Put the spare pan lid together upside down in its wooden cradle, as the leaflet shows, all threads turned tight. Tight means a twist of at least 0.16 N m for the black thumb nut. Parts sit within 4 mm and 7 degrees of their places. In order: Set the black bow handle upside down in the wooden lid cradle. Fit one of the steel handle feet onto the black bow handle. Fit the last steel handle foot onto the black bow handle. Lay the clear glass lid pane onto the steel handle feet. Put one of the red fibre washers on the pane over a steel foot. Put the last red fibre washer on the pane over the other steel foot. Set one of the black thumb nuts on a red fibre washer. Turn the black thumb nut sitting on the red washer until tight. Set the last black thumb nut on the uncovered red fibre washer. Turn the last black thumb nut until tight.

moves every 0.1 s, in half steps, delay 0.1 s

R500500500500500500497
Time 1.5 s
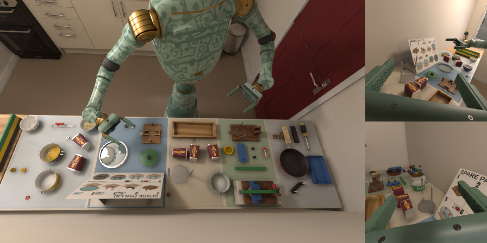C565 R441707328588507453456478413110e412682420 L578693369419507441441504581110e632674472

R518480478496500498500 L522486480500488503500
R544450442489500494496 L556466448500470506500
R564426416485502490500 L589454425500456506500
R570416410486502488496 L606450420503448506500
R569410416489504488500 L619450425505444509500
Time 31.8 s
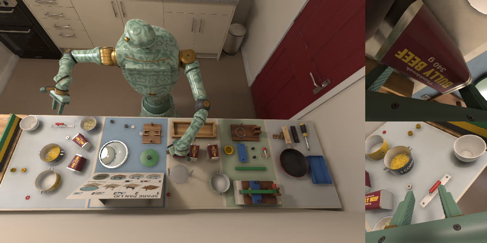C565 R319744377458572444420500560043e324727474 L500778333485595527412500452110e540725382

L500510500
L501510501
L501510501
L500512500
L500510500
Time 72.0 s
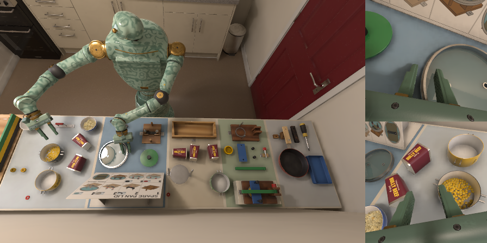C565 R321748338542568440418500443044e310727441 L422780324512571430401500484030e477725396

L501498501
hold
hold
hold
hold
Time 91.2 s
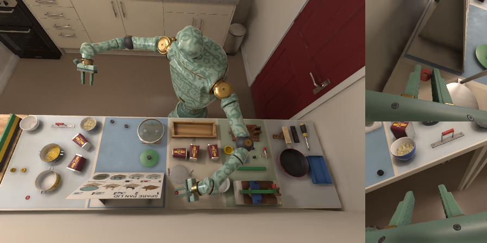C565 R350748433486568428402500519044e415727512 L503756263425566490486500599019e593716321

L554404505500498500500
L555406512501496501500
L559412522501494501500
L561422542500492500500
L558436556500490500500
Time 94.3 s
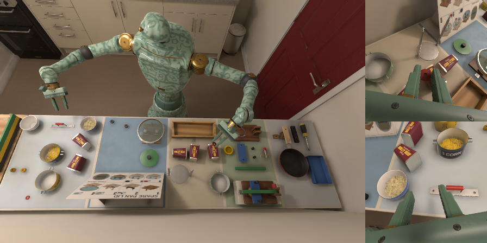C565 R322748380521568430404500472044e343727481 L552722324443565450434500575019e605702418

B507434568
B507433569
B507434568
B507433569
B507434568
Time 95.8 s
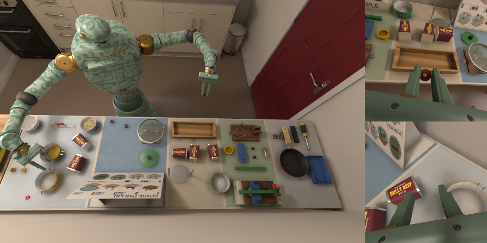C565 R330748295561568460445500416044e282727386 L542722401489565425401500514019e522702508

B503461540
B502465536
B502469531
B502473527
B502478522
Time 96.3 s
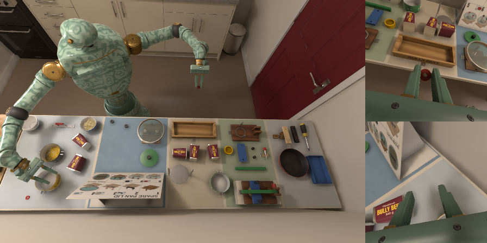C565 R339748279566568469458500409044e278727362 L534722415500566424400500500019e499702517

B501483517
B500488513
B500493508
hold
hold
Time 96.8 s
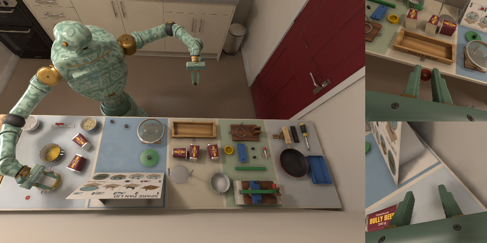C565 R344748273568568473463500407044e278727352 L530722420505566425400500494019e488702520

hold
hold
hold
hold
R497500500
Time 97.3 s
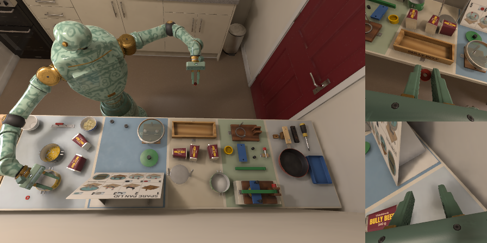C565 R344748273568568473463500407044e278727352 L530722420505566425400500494019e489702520

R479504495500506500500
R457510489500510500500
R428518482499516499500
R412524476499522499500
R407526474499522499500
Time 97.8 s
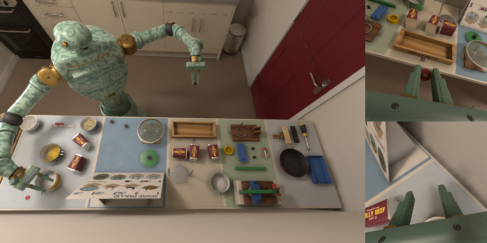C565 R336750271566568468457500410044e274726355 L530722420505566425400500494019e488702520

R420522479499520499500
R441516484500514500500
R461512490500510500500
R459514489500510500500
R445522485500514500500
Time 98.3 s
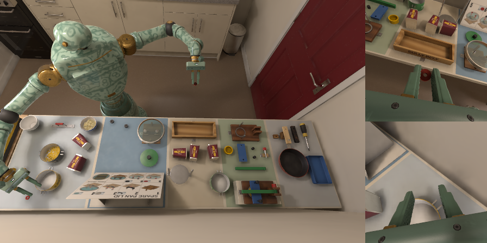C565 R317756266561567458444500417044e268725359 L530722420505566425400500494019e488702520

R427536481500520500500
R417552479499524499500
R419564477499526499500
R430570481499526499500
R450560487500520500500
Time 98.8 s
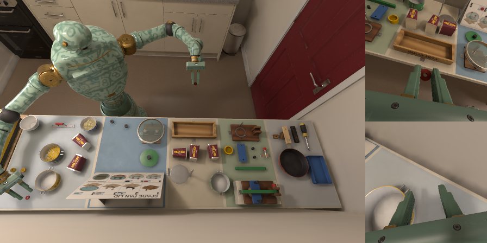C565 R297768260552566446428500430044e267728362 L530722420505566425400500494019e488702520

R469546493500514500500
R486524497
R496508498
hold
hold
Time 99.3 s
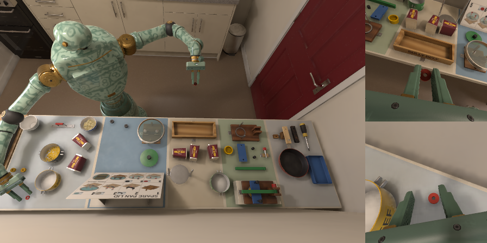C565 R291776258548566442423500437044e268732362 L530722420505566425400500494019e488702520

R500500500500500500490
R499504499
R497506497
R496508496
R496510496
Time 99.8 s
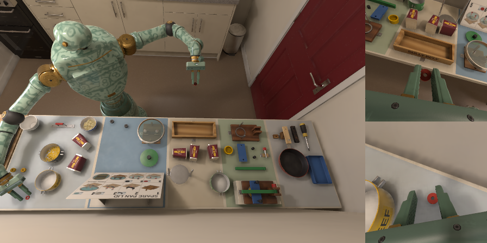C565 R291777258548566442423500437034e269733362 L530722420505566425400500494019e488702520

R496510496
R496508496
R496508496
R497510497
R499512499
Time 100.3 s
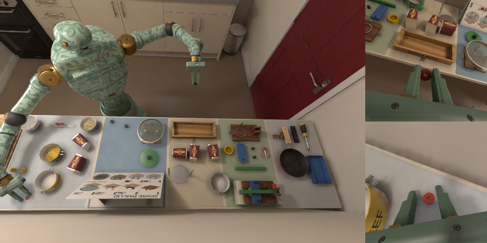C565 R290780256548565442423500437034e272734360 L530722420505566425400500494019e488702520

R500510500
R500510500
R500510500
R500500500
hold
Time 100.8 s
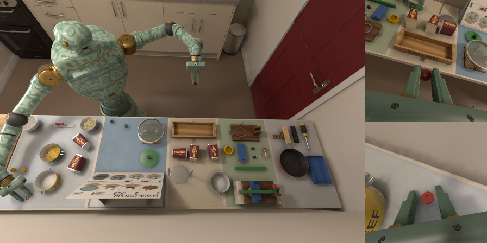C565 R290782256548565441423500437034e273735359 L530722420505565425400500494019e488702520

hold
hold
hold
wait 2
R500498500500500500482
hold
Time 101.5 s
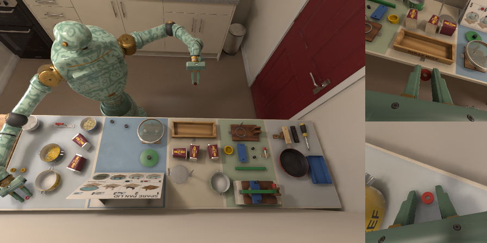C565 R290782256548565441423500437032e273735359 L530722420505566425400500494019e488702520

hold
hold
R499500501500500500495
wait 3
R504476504
R512452507500496500500
R530430521500490500500
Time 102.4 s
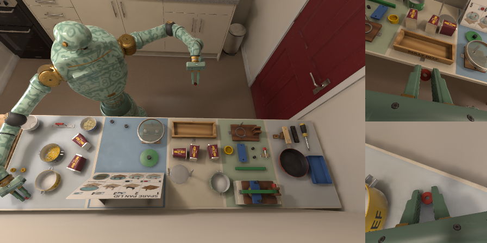C565 R290779257548566442423500437021e272734360 L530722420505566425400500494019e488702520

R548420531500484500500
R564418542500480500500
R572424548500478500500
R580440554500478500500
R586456557500480497500e481476515
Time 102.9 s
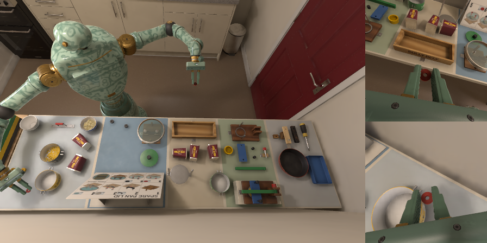C565 R303761265554566448432499427021e262723365 L530722420505566425400500494019e488702520

R591472560500480497500e488492511
R594482560499478499500
R596490561500480500500
R597494563501480499500
R595498564501480499500
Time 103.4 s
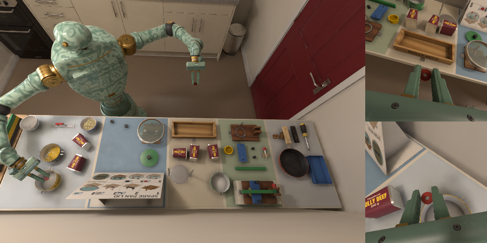C565 R330755282564566460447500415021e259718367 L530722420505566425400500494019e489702520

R596498561499480499500e513512488
R596498561499480499500e520526484
R596498561499480499500e526536481
R596498561500480500500e532542478
R596498561501482499500e539548477
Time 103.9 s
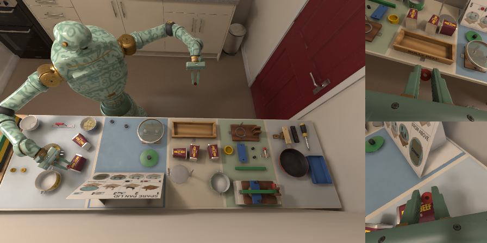C565 R355755298570566472463500407021e263722364 L530722420505566425400500494019e489702520

R594498563501482499500e548548475
R594498563500480500500
R593498561499480499500
R593498561499482499500
R594500563500482500500
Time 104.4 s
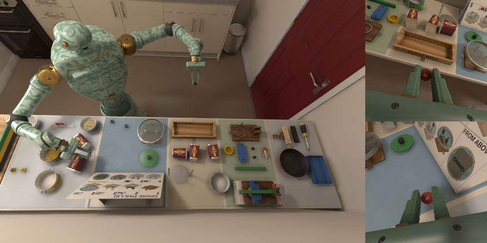C565 R377755313573566483478500402021e275734357 L530722420505566425400500494019e488702520

R594502563500482500500
R594504563501480499500
R591506563501480499500
R590508561500482500500
R590510561500482500500
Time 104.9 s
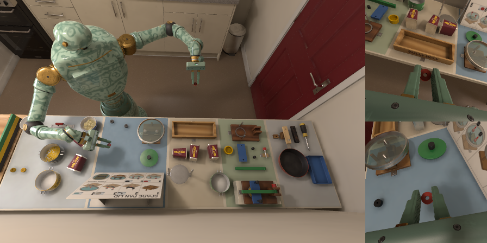C565 R404756331575566498497500400021e295742350 L530722420505566425400500494019e488702520

R591512563500482500500
R591514563500482500500
R590514561499482499500e589522504
R590514561500482497500
R589516560501482499500
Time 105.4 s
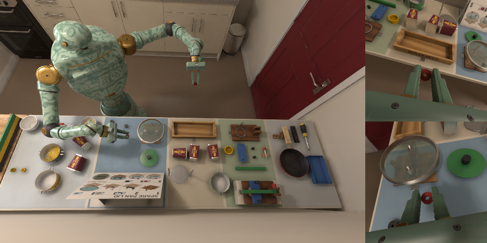C565 R429760348574566510514500401021e318747348 L530722420505566425400500494019e488702520

R583514557500482500500
R565512546500486500500
R544508530500492500500
R522504515
hold
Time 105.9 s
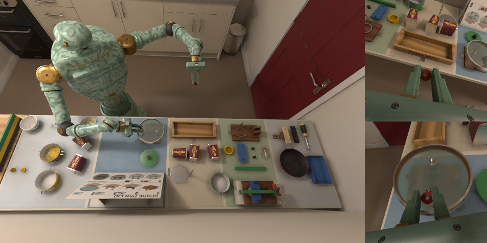C565 R446763359572566520526500403021e337748351 L530722420505566425400500494019e489702520

hold
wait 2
R500498500
R504498499
R508500500
R510502499
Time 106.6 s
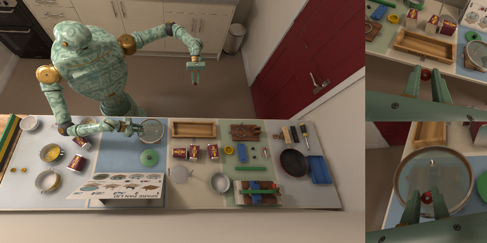C565 R447763359573566519526500403021e338748351 L530722420505566425400500494019e488702520

R510502499
R511500500
R511500500
R508502500
R506504500
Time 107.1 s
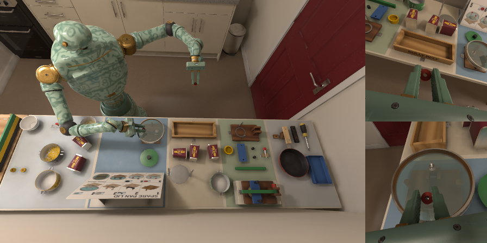C565 R450764359573566519526500403021e341747352 L530722420505566425400500494019e488702520

R503508500
R500510500
R499510501
R499510501
R499510501
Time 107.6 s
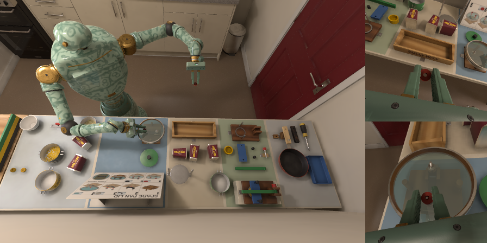C565 R451766359573566519526500403021e341748353 L530722420505566425400500494019e488702520

R500510500
R500510500
hold
hold
R499502501500500500513
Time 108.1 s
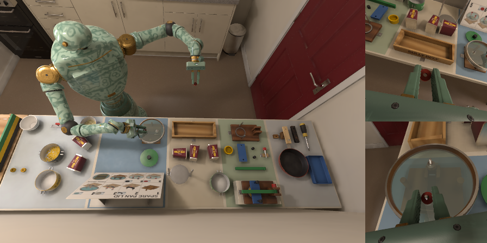C565 R451768359573566519526500403021e341749354 L530722420505566425400500494019e488702520

R500500500
hold
hold
hold
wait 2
R487482495500502500500 L492506486497500500500
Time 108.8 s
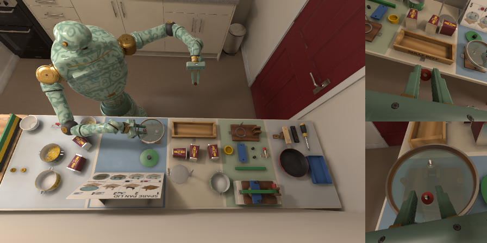C565 R451768359573566519526500403034e341749354 L530722420505566425400500494019e488702520

R472468485500504500500 L484512468493498498500
R443468466499508501500 L483516447487498498500
R417480452500512503500e426498482 L485518432480500499500
R404486444500514503500 L489520415472502499500
R400488443500514503526 L489524403465502497500
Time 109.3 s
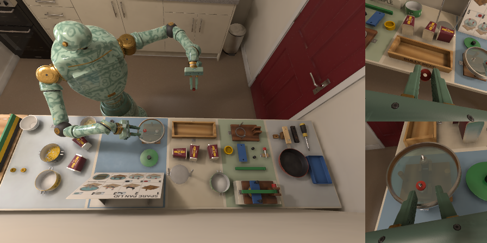C565 R440763353573566515520500402034e331748350 L527725410505559419400500493019e490704517

R400486443500514503500 L491524396459500497500
R400488443501516501500 L490524392456498497500
R400488440501516501500 L487524395453496497500
R399488441500514503500 L482524402455492496500
R399486441500514503500 L477526417459486494500
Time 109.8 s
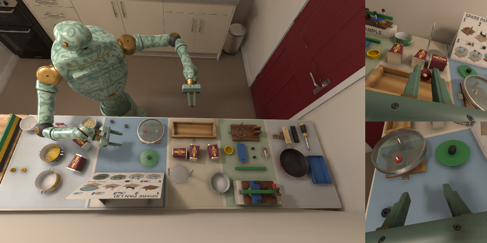C565 R417760339574567506507501400060e306744348 L524731385505531405400500495019e495713503

R400486443500516503500 L468528431463482496500
R400488443500516503500 L459526448473478498500
R401488444500514503500e426468523 L449524463483476497500e497522465
R400488443500514503500e431466526 L437520477496476498500
R401488444500514503500 L430526486507474502500
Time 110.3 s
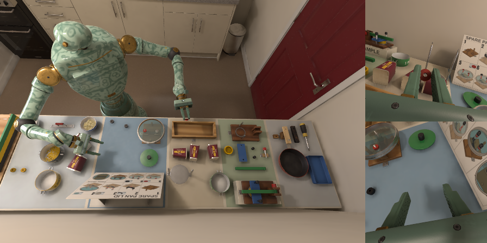C565 R388756322572569494492500400060e284736352 L515738365521498402402500479019e494730490

R400486443500516503500 L424528495518474505500
R400488443500516503500 L416532501527476511500
R401488444500514503500 L414532504533480515500
R407488447500514503500 L411532504539482518500
R425490458500512503500 L414532501543486520500
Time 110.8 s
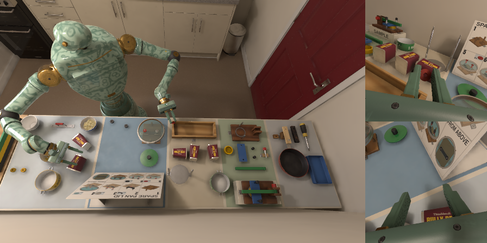C565 R361753307569571485478500402060e268724359 L494746364541516410409499458019e495729481

R447492470500508503500 L416532501542488521500
R474496484 L425532499539492521500
L434534496536496521500
R499500501 L448532494531498518500
L461530496524498514500
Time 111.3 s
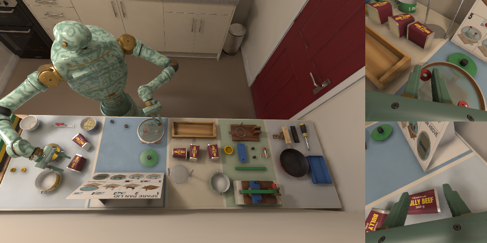C565 R350751299567572481473500404060e263717362 L473755363542553427413500450019e492732463

L475530496515498508500
L486526500508500506500
L494516500
L499506501501500501500
hold
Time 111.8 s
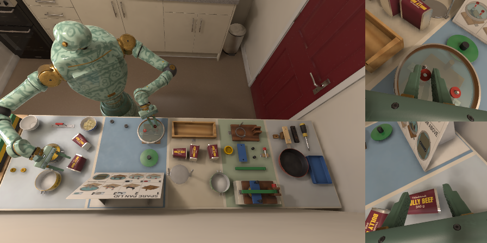C565 R350751300567572481473500404060e263717362 L467761362538565435414500450019e489733456

hold
L500498500
L502500496
L504500493
L506500492
L505500490
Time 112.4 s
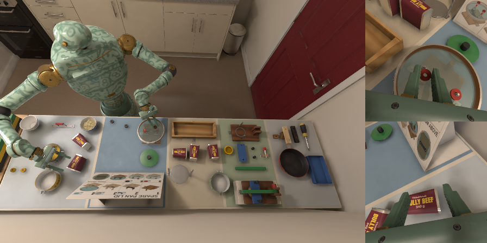C565 R350751300567572481473500404060e263717362 L467762361538566435414500450019e489733455

L505500490
L506502492
L507502490
L506500492
L504500493
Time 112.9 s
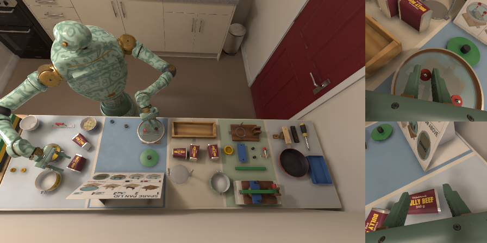C565 R350751300567572481473500404060e263717362 L469763359538566435414500450019e488733454

L503502494
L502506496
L501510499
L500510500
L500510503
